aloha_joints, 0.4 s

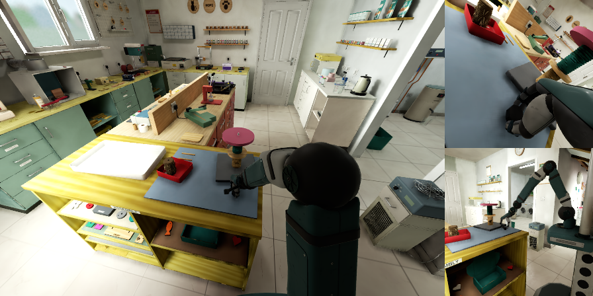R joints -11 19 125 0 0, 548 107 893, 0 0 -100, 98 18 0, 32, tips 15 22 124, 21 69 125, 4 70 125. Torso joints 569. Base. Head 0 36. Camera 28 173 1537, 81 0 -59, -1 -100 0
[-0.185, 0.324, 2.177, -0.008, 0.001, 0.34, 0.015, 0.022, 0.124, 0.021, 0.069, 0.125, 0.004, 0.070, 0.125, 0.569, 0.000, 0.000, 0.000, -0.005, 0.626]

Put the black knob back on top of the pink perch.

[-0.186, 0.291, 2.170, 0.032, 0.001, 0.18, 0.016, 0.034, 0.122, 0.021, 0.061, 0.123, 0.004, 0.066, 0.124, 0.569, 0.000, 0.000, 0.000, -0.005, 0.627]
